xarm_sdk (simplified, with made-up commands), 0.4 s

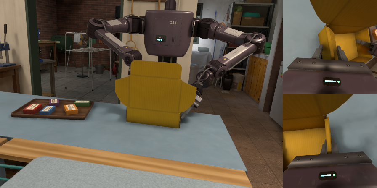R 508 -115 824, 44 -1 -90, -1 -100 1, 9. L 504 116 852, 42 -51 -75, -25 -86 45, 47. Base. Camera 1495 118 1200, -95 -18 -26, -20 98 6
right.set_servo_cartesian([508.1, -114.5, 824.5, 179.7, -26.1, -0.2])
right.set_gripper_position(73)
left.set_servo_cartesian([503.6, 116.1, 851.7, 149.0, -29.6, 0.0])
left.set_gripper_position(360)
base.move(0.0, 0.0, 0.0)

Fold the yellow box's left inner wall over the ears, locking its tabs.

right.set_servo_cartesian([510.8, -114.6, 811.7, 179.6, -28.0, -0.7])
right.set_gripper_position(61)
left.set_servo_cartesian([512.8, 118.2, 839.0, 165.8, -27.4, -0.3])
left.set_gripper_position(233)
